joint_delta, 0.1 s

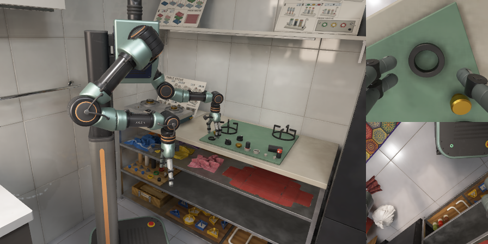R joints -52 19 135 12 -81 -77, 153 -276 867, 0 0 -100, 0 100 0, 126, tips 0 -75 146, 12 74 147, -12 74 147. L joints 25 -5 62 -5 -87 -75, 546 191 828, 0 0 -100, -21 98 0, 69, tips 0 44 145, 12 -42 146, -12 -42 146. Torso joints 837. Base. Camera -57 -1201 1446, 26 90 -34, 96 -26 5

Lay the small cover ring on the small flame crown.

Ri500500500m500500500 L492498490498517502477t500488500i500512500m500512500 B500500500
